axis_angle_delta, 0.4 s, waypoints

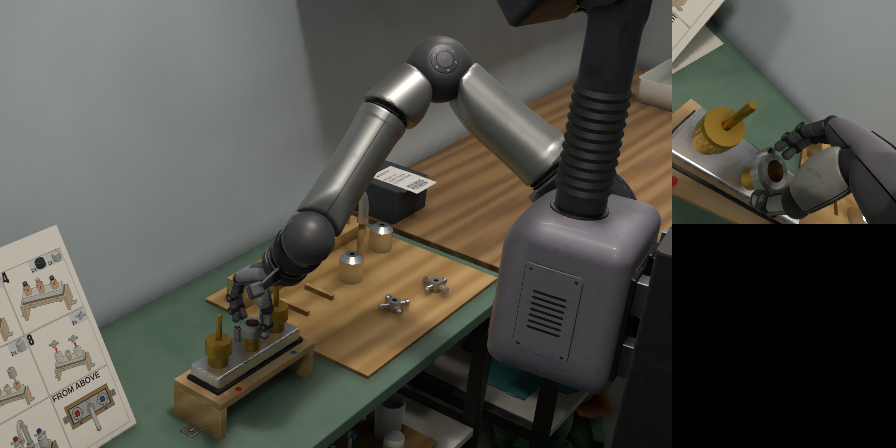R 468 55 129, 0 -1 -100, 94 -33 0, 44, tips 13 11 105, 20 68 106, 6 68 106, -9 34 55. Base. Camera -210 1127 928, 41 -79 -45, -87 -49 7

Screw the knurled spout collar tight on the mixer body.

position: -0.3 0.0 -0.1; rotation: 0.00 0.01 1.00 60.6; gripper: 4.5; thumb: 0.0 0.0 0.0; index: 0.0 0.0 0.0; middle: 0.0 0.0 0.0; ring: 0.0 0.0 0.0
base: 0.0 0.0 0.0
